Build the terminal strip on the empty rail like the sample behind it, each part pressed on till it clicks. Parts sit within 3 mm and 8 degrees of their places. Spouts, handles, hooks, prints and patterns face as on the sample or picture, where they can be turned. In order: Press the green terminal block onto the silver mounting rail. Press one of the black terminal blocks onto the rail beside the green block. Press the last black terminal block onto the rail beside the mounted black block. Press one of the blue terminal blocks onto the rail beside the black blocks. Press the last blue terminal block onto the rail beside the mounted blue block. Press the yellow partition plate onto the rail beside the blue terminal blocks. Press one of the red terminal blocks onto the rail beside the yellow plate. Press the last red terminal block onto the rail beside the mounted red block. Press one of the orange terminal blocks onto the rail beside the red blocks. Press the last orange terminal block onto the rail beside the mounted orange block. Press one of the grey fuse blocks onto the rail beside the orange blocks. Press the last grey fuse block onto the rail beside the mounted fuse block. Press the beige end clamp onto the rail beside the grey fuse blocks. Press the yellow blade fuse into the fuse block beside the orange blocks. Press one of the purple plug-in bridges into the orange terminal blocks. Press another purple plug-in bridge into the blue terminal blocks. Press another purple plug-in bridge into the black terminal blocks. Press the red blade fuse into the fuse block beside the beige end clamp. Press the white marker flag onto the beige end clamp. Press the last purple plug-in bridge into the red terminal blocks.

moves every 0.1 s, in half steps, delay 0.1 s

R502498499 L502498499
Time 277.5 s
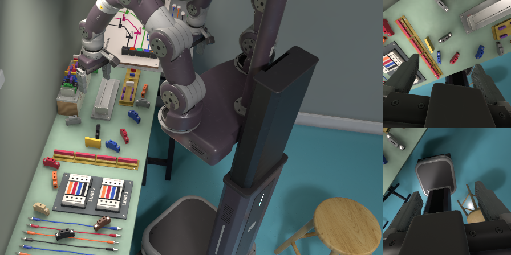C546 R529788617500600500567500574094e554668598 L445784566500600500566500575094e480672539

B501498505
B505492516
B510485532
B515478547
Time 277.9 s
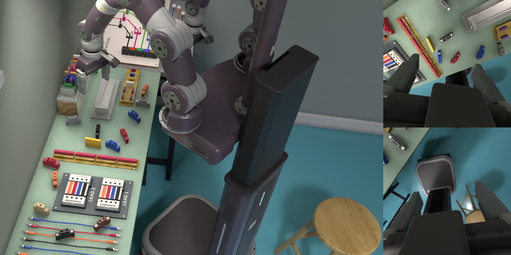C546 R527788617500600500565500576094e553668599 L445784564500600501564499577094e480672539

B519472559
B522468567
B524467571
B524468570
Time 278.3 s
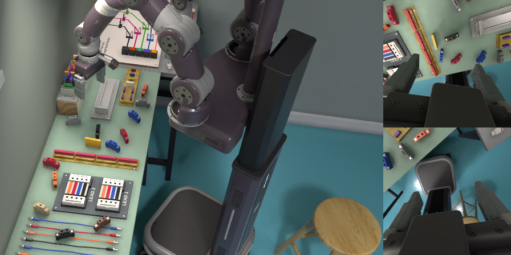C546 R514788626500600500550500587094e544668611 L443784559500600500549500587094e481672539

B522470566
B518473558
B514479546
B510486531
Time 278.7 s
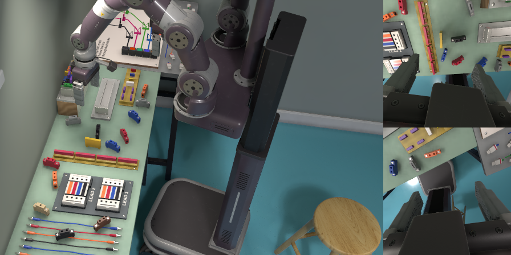C546 R499788631500600500533500594094e530668622 L441784552500600500532500595094e483672539

B505493515
hold
hold
hold
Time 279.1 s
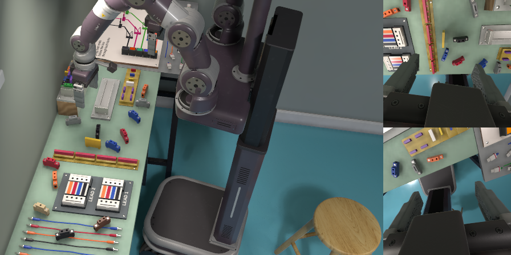C546 R496788631500600500529500596094e526668625 L441784550500600500528500596094e484672539

hold
hold
R487506506500490500460 L501508488
R473514509500476500460 L502520472
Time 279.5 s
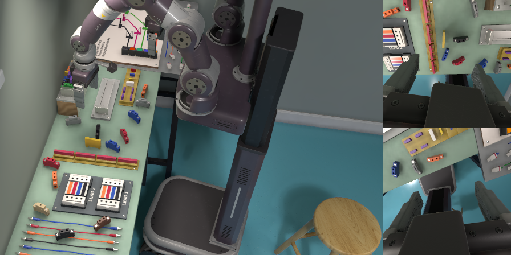C546 R495788632500600500528500596094e526668625 L441784550500600500528500596094e483672540

R455524513500462500460 L498536452
R439530517501452502483 L497550436
R430536522501444502500 L495560424
R427536523501442502500 L497566414
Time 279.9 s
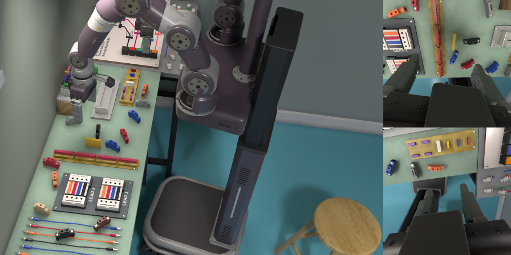C546 R485794635501600500499500600045e517673627 L440793539500600501528499596094e479676535

R428536525501440502500 L497568410
R428536525501440502500 L498570411
R428538525501440502500 L497564419
R427538523501442502500 L496558430497500504500
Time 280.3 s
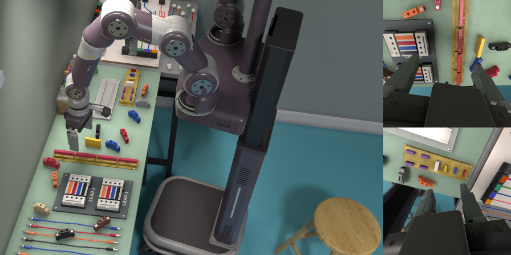C546 R469802640501600500457500590045e505683631 L439808521500600501528499596094e470686524

R427538523501442502500 L498544447
R426538526499440503500 L500528464
R428540525499440503500 L502512481
R429542524500440504500 L502502495
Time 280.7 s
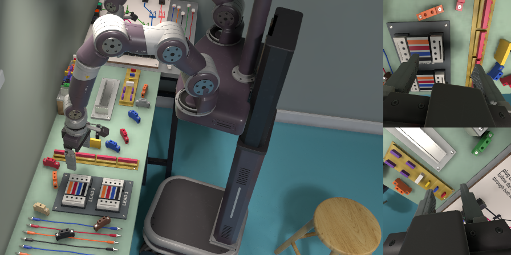C546 R453811645501600500423501563045e494696634 L438817510499600500528500596094e466695516

R429544524502440504500
R429544524502442504500
R433546522501442502500
R441546521499446503500
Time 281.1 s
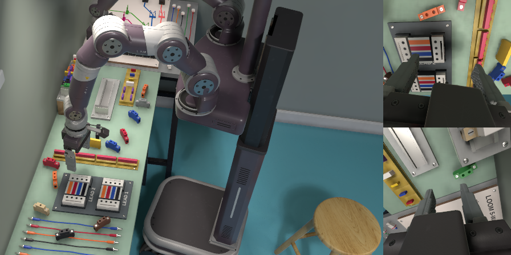C546 R438821650501600500403501525045e486712637 L438817510499600500528501596094e466695515

R454538516499456503500
R468528512502470504500
R485514505502484504500
hold
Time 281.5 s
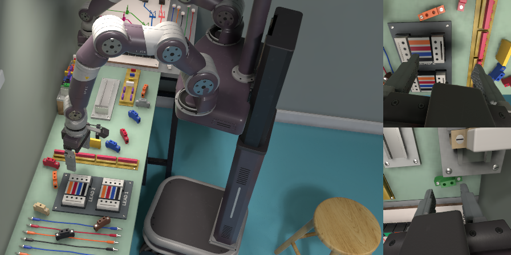C546 R429829653500600500400500496045e482727638 L438817510499600500528501596094e466695515

hold
hold
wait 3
R503496501 L503496501
hold
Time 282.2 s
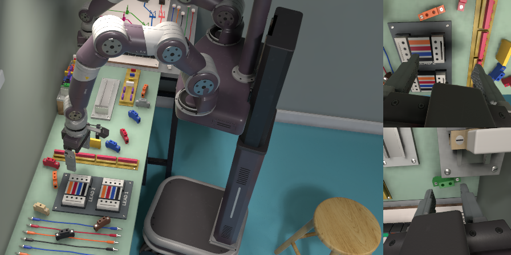C546 R429829653499600500400499495045e482728638 L438817510499600500528501596094e466695515

hold
hold
R502508504500498500500
R503516505500496500500
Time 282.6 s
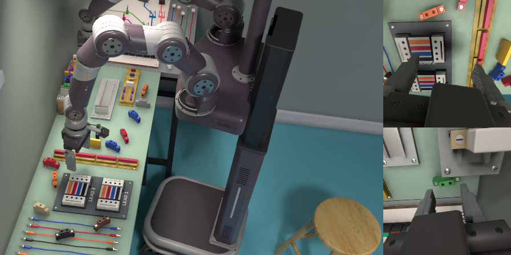C546 R429829653499600500400499495045e482728638 L438816510499600500528501596094e466695515

R503522505
R502524504500498500500
R501524502
R503520501
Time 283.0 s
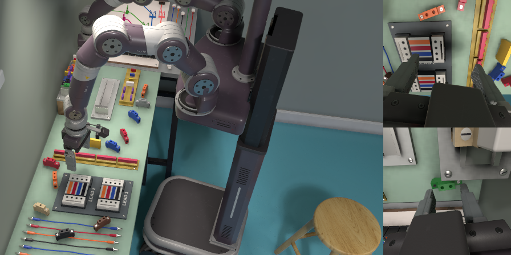C546 R429834654500600500400500493045e482732639 L438816510499600500528501596094e466695515

R503512501
R502504499
hold
hold
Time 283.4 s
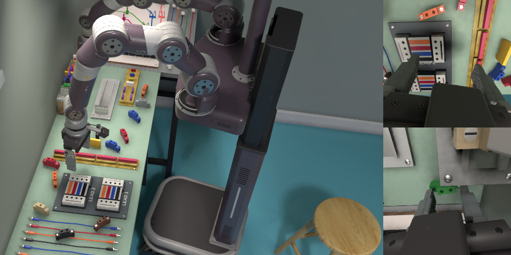C546 R429837654500600500400500493045e482736639 L438816510499600500528501596094e466695515

R503498501500500500460
R503498501500500500460
R503498501500500500465
hold
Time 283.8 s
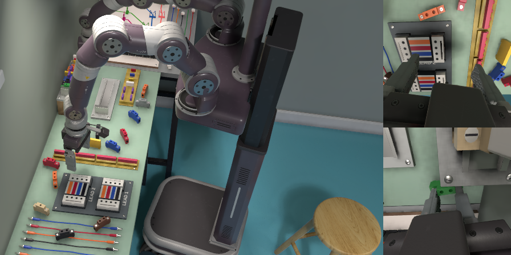C546 R429837654500600500400500493029e482736639 L438816510499600500528501596094e466695515

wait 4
R503480501
R503460501
R503444501
R504438500
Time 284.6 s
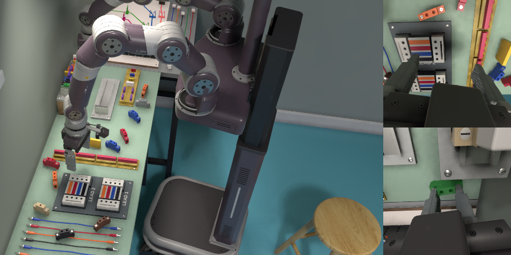C546 R429832654500600500400500493029e482732639 L438816510499600500528501596094e466695515

R503434501
R505434497
R516440479499502498500
R530448453499504498500
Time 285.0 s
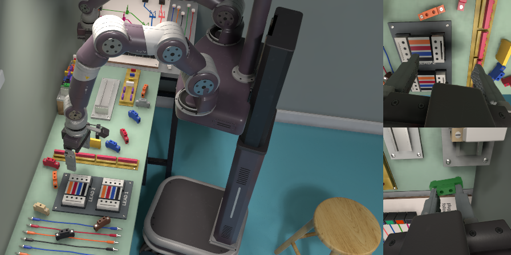C546 R430818654500600500400500493029e483720639 L438816510499600500528501596094e466695515

R550466426500506500500
R563482402498508501500
R562494388497508499500
R553498382499508498500
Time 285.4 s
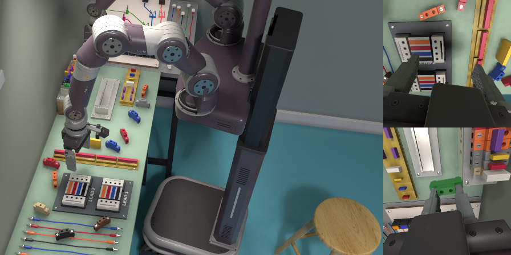C546 R440812636499600500400499498029e487705630 L438816510499600500528501596094e466695515

R535500377499508498500
R520504376499508498500
R515518383497508499500
R517532395498508501500
